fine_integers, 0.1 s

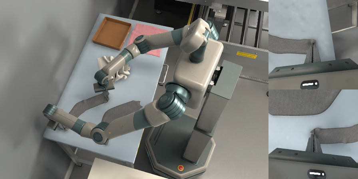R 559 130 864, 1 1 -100, 78 62 1, 3. L 709 453 864, 0 -1 -100, -4 100 -1, 2. Base. Camera -71 810 2609, 24 -41 -88, -89 -45 -4
55856,12989,86399,13651,28260,115,268,70931,45253,86408,-634,31403,-88,247,0,0,0

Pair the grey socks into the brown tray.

55372,12474,88022,13545,28357,-94,222,70190,45109,88019,-771,31416,33,0,3,-3,-1
